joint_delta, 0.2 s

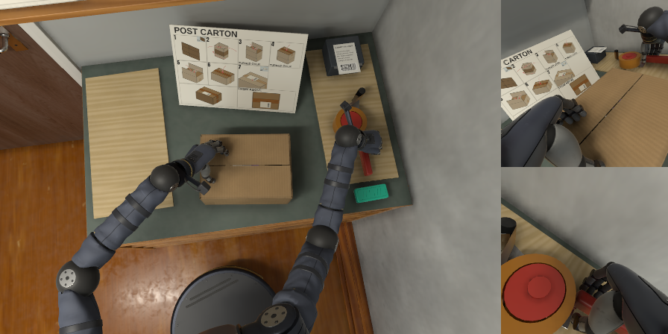R joints 26 39 29 65 -15 -90 65, 413 -746 841, 7 -2 -100, -32 -95 0, 37, tips 15 21 124, 21 73 126, 4 73 125, -13 74 122, -28 76 109. L joints 82 -9 -86 60 85 -45 22, 532 -269 958, -22 -27 -94, -63 77 -7, 76, tips 18 0 124, 21 -91 126, 4 -91 125, -12 -93 121, -28 -94 108. Torso joints 673. Base. Camera 263 -237 2034, 20 -11 -97, -45 -89 0

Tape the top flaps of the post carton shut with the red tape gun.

R503501498496499502500492t500503500i500493499m500495500r500494500l500494500 L494496499492503501490497t497497500i500500500r500500500l500500500
